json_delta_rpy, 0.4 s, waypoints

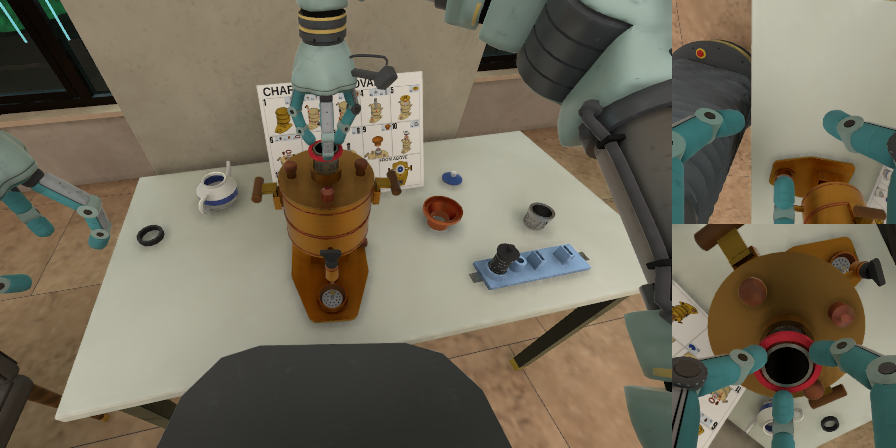R 539 8 297, -1 -1 -100, -55 84 0, 40, tips 0 -23 146, 26 15 146, -26 14 147. L 314 309 309, 0 0 -100, 70 72 0, 68, tips 0 42 146, 36 -21 146, -36 -21 147. Base. Camera 105 1 571, 67 -1 -74, -2 -100 0

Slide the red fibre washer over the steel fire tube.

{"right": {"position": {"x": -0.6, "y": -1.1, "z": -30.9}, "rotation": {"roll": 0.0, "pitch": 0.1, "yaw": 0.0}, "grip": 0.18, "thumb": {"thumb_x": 0.0, "thumb_y": 8.5, "thumb_z": -3.3}, "index": {"index_x": -11.8, "index_y": -6.7, "index_z": -4.8}, "middle": {"middle_x": 12.9, "middle_y": -6.1, "middle_z": -4.9}}, "left": {"position": {"x": 0.1, "y": -0.2, "z": 0.0}, "rotation": {"roll": 0.1, "pitch": 0.0, "yaw": 0.0}, "thumb": {"thumb_x": 0.0, "thumb_y": -0.2, "thumb_z": 0.0}, "index": {"index_x": 0.5, "index_y": -0.1, "index_z": 0.0}, "middle": {"middle_x": -0.6, "middle_y": -0.1, "middle_z": 0.0}}, "base": {"forward": 0.1, "left": 0.2, "turn_left": 0.0}}
